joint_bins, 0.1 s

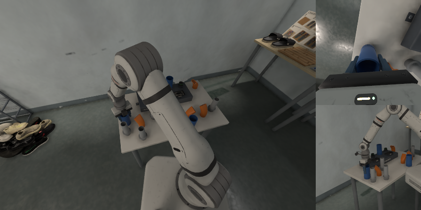R joints -48 41 104 1 35 8, 416 398 68, -1 0 -100, 64 -77 0, 56. Torso joints 448. Base. Camera -1 155 753, 62 4 -79, 6 -100 0

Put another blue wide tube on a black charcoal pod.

128 128 128 128 128 128 104 128 128 128 128
